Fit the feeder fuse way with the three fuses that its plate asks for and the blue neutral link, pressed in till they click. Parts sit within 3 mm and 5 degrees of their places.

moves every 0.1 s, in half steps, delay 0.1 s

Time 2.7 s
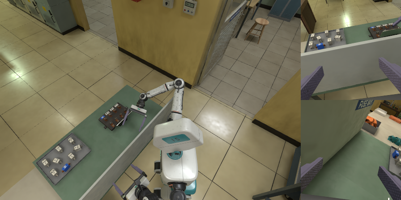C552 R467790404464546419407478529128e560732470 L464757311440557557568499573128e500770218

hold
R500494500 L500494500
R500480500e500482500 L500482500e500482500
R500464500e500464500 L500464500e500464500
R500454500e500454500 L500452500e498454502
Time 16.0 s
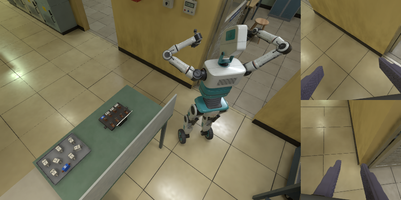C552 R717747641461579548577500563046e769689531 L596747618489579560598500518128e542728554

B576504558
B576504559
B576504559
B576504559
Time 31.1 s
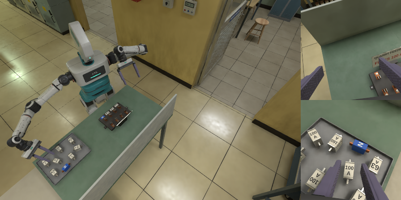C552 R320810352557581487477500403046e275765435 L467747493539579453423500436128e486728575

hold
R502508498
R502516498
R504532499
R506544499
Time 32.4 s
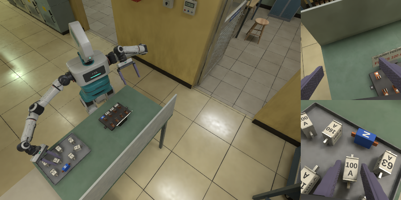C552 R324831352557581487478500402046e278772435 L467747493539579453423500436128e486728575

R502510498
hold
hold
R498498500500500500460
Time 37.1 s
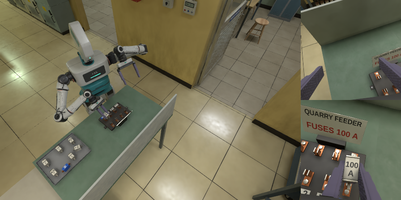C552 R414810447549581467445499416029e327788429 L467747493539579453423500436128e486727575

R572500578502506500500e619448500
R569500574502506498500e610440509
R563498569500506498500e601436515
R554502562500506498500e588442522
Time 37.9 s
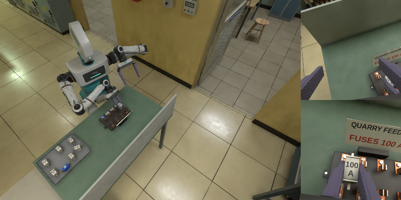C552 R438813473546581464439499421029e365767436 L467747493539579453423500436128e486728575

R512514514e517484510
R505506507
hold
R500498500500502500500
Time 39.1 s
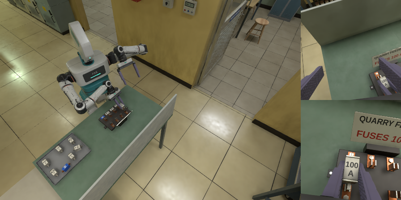C552 R440820474546581463438499421029e367767437 L467747493539579453423500436128e486728575

R500532500
R500528502
R500520500
R500516500
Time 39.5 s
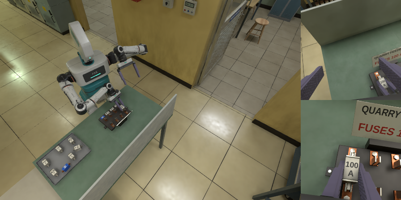C552 R440826475546581463438499421029e366771438 L467747493539579453423500436128e486728575

R498514500
R500508500
R498508500500500500500
hold
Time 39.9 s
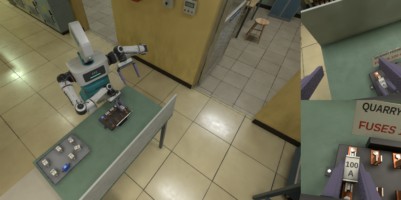C552 R440828474547580463438500421029e366772438 L467747493539579453423500436128e486728575

hold
R498514500
R498518500501500504500
R498524500
R498528500503500504500
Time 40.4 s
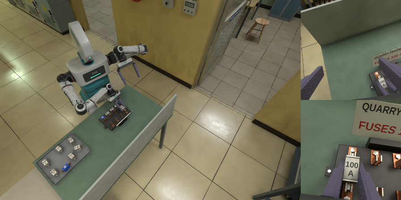C552 R440828474547580463438500421029e366772438 L467747494539579453423500436128e486728575

R498528502
hold
R498520502
R498512500502500502500
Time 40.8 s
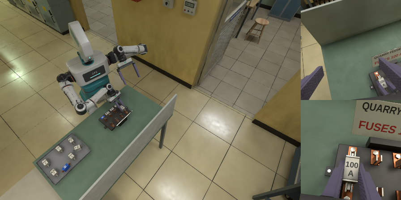C552 R440828474546581463438500422029e366772438 L467747494539579453423500436128e486728575

R498506502500500502500
R498500502500500500500
R500498502
R500494502
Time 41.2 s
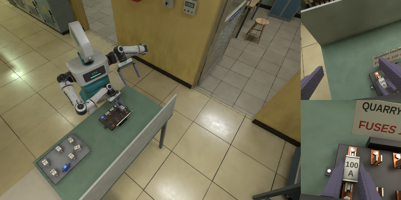C552 R440828474546581463438500422029e366772438 L467747493539579453423500436128e486728575

hold
hold
R500498500500500500517
hold
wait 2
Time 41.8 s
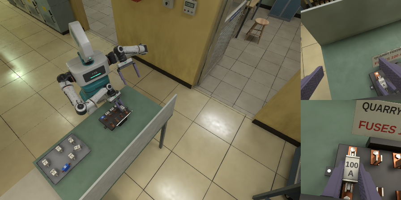C552 R440828474546580463438500422045e366772438 L467747493539579453423500436128e486728575

hold
hold
R498494500
R498484500
R498468502
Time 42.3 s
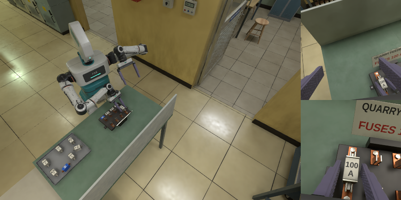C552 R440827474546581463438500421046e366771438 L467747493539579453423500436128e486728575

R496452501
R486438496
R474436484
R453456461
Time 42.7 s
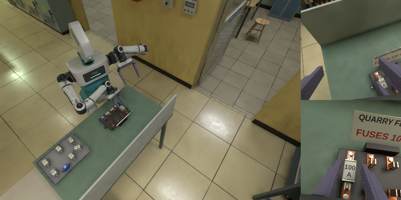C552 R438816474546581463438500421046e364766435 L467747493539579453423500436128e486728575

R435484441e422484449
R425498429e400488446
R423502427502498502500
R425502425
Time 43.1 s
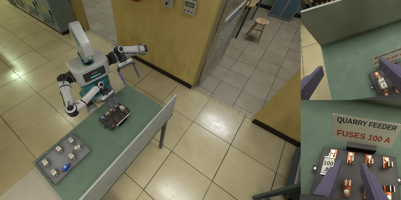C552 R423812461547581464438500421046e344763424 L467747493539579453423500436128e486728575

R426502422
R430500418
R434500417
R437502415500500502500e368480507
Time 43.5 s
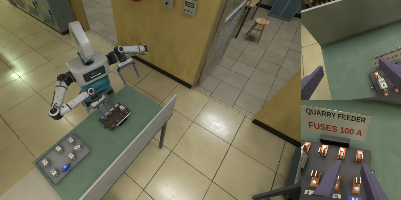C552 R408812444547581465439500421046e315762421 L467747493539579453423500436128e486728575

R437500413
R433500414
R428500422
R418500433500498500500
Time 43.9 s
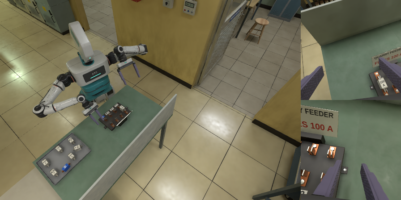C552 R396812427546581465439500420046e294759424 L467747493539579453423500436128e486728575

R411500444
R403500455500500502500
R400500463
R400502464502500502500
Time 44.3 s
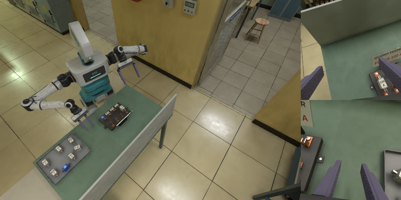C552 R377812415546582465440500420046e270755438 L467747493539579453423500436128e486728575

R398502462
R401500455
R406500447e459484567
R411502440500498502500e473494549
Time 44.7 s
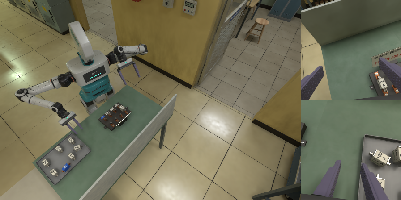C552 R352812405546582466440500420046e252749460 L467747493539579453423500436128e486728575

R416502436e483498534
R416504434e491498521
R418508435e494500513
R422516437e497502506
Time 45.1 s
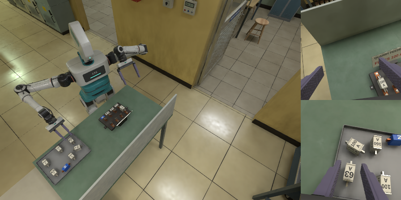C552 R334812391546582467441500419046e249748465 L467747493539579453423500436128e486727575

R431526444500498502500e503504494
R444528454e503504492
R458528466e503506492
R473520478
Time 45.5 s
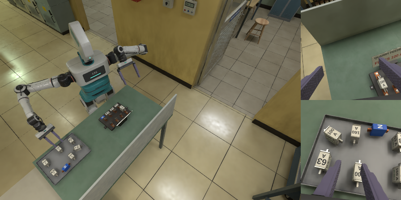C552 R320818379546583467442500419046e250749464 L467747493539579453423500436128e486728575

R483514488
R493506495
hold
hold
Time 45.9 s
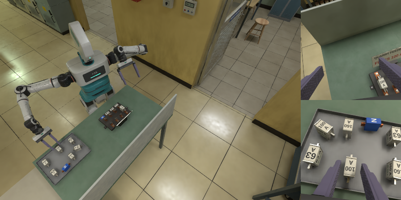C552 R317820377546583467442500419046e250750464 L467747493539579453423500436128e486728575

R502506498
R504512497
R507524495
R509532495500502500500
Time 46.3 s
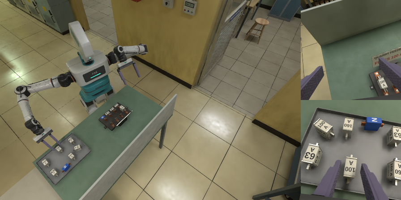C552 R317822376545583467442500419046e250750463 L467747493539579453423500436128e486728575

R509534493
R507534493
R507532495
R506528497
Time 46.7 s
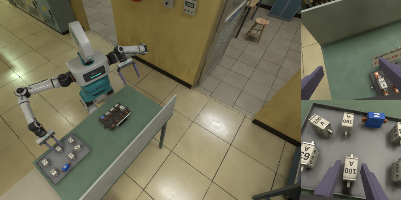C552 R319830375545583467441500419046e253750459 L467747493539579453423500436128e486728575

R504522497
R500516498
R500508500
hold
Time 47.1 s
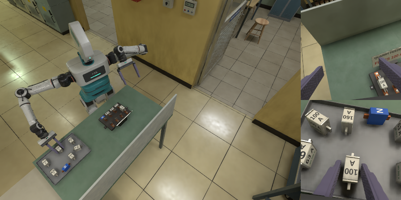C552 R320834375545583467441500419046e254751457 L467747493539579453423500436128e486728575

hold
R500498500500500500460
R500500500500500500460
R500500500500500500460
hold
R500500500500500500460
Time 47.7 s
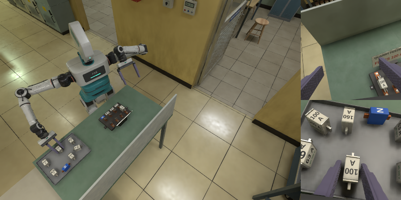C552 R320834375545583467441500419029e254751457 L467747493539579453423500436128e486728575

R500500500500500500471
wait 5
R500490500
R500480500
R500460500
